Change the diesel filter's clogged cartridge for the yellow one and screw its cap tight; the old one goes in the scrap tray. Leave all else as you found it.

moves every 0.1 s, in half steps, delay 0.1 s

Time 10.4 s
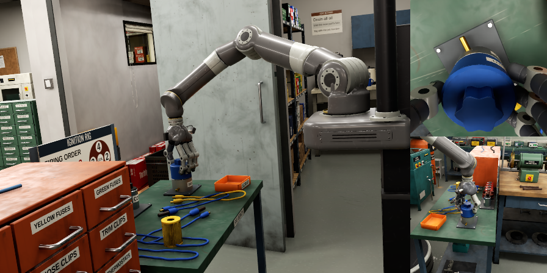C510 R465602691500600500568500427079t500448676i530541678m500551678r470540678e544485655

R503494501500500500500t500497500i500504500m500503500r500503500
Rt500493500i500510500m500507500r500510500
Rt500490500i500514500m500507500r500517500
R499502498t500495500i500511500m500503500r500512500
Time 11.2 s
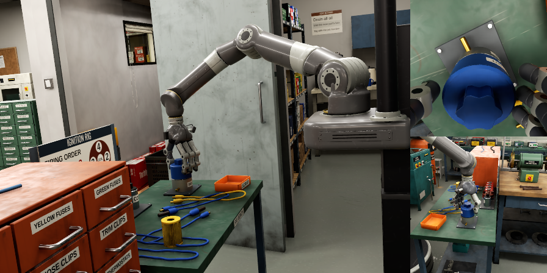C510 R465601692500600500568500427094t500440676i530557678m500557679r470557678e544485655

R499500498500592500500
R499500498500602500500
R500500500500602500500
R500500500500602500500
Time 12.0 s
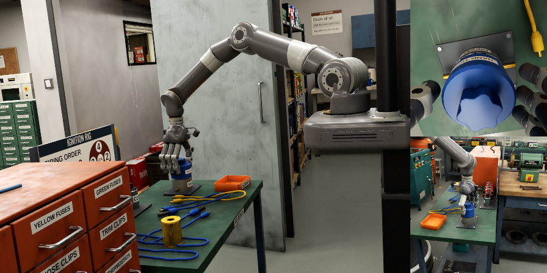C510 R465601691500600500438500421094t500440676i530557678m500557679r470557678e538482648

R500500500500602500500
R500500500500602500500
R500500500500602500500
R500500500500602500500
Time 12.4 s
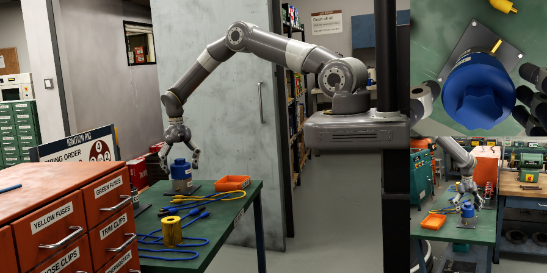C510 R465601692500600500401500489094t500440676i530557678m500557679r470557678e534481643

R502500499500602500500
R502500499500602500500
R499500498500602500500
R499500498500602500500
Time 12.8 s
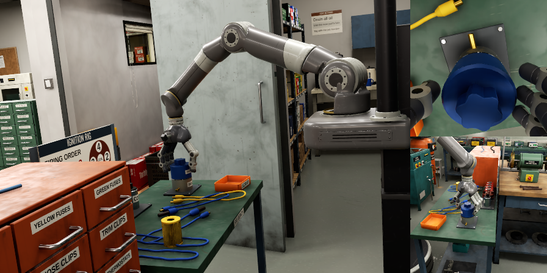C510 R465601691500600500423500564094t500440676i530557678m500557679r470557678e530481637

R500502500500602500500
R501502502500602500500
R500500500500602500500
R499500498500600500500
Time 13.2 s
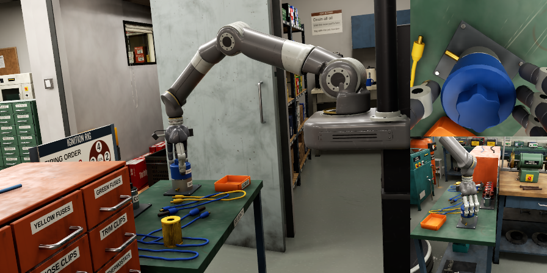C510 R465602692500600500492500600094t500440676i530557678m500557679r470557678e526482632

R500500500500602500500
R501500502500602500500
R500500500500602500500
R501502497502602499500
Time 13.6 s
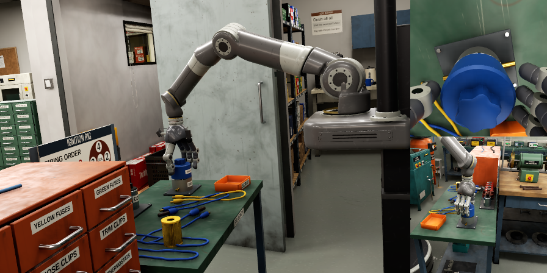C510 R465602692500600500565500576094t500440676i530557678m500557679r470557678e522484627

R502500499502602499500
R500500500500602500500
R500502500500602500500
R500502500500602500500
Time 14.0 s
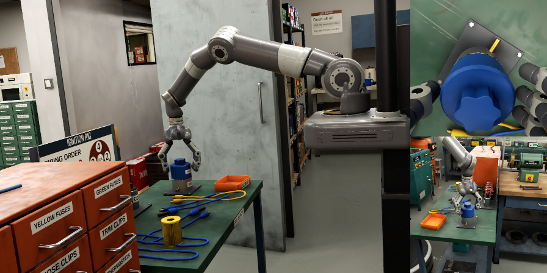C510 R465602691500600500600500506094t500440676i530557678m500557679r470557678e517488621

R500500500500602500500
R500500500500602500500
R500500500500582500500
R500500500502540499500
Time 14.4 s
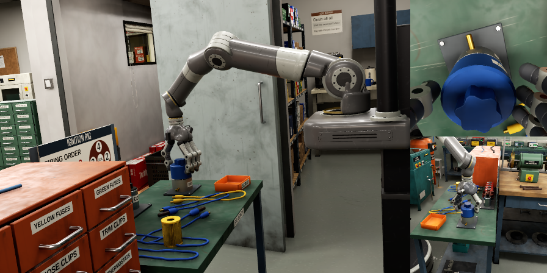C510 R465602691500600500574500433094t500440676i530557678m500557679r470557678e514492616

hold
hold
hold
Rt500508500i500493500m500493500r500493500
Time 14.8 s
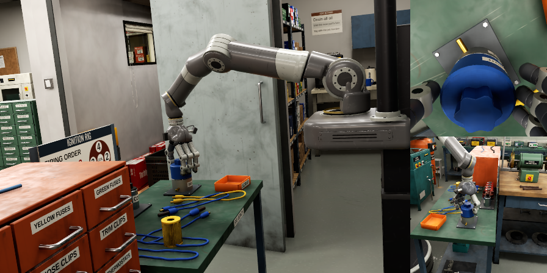C510 R465602691500600500561500421094t500440676i530557678m500557679r470557678e513494614

Rt500513500i500488500m500489500r500488500
Ri500488500m500489500r500488500
Rt500501500i500496500m500495500r500495500
Rt500508499i500499499m500496499
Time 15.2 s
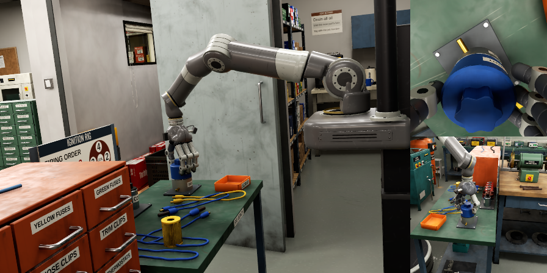C510 R465602691500600500561500421080t500447676i530546678m500551679r470546678e513494614

Rt500519497i500495499m500490498r500495499
Rt500528495i500490498m500485498r500490498
Ri500491499
R504498498500480500500t500530494i500488498m500477497r500488498
R504498498500438500500i500488499
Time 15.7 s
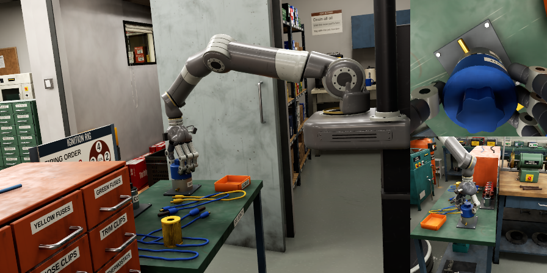C510 R464602692500600500561500421078t500450676i530542677m500551678r470542677e513494614

R504498498500408500500r500489499
R504498498500398500500
R504498498500396500500
R504498498500394500500
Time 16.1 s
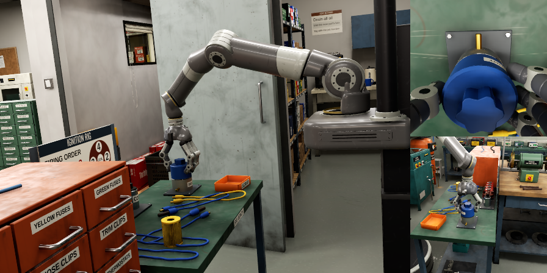C510 R464602691500600501595500470077t500450676i530541678m500551678r470541677e515490618

R503498501500396500500
R503496501499396498500
R503496501500396500500
R503496501500396500500
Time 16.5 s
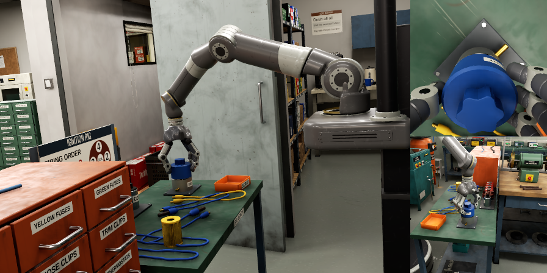C510 R464602691500600500588500547077t500450676i530541678m500551678r470541678e519486623

R503496501500396500500
R504496503500396500500
R504496503500396500500
R502496504500398500500
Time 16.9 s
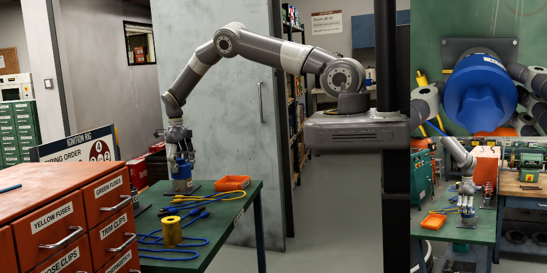C510 R465602691500600500527500596077t500450676i530541678m500551678r470541678e524483629

R502496504500398500500
R501494502500396500500
R501494502500396500500
R499494503500396500500
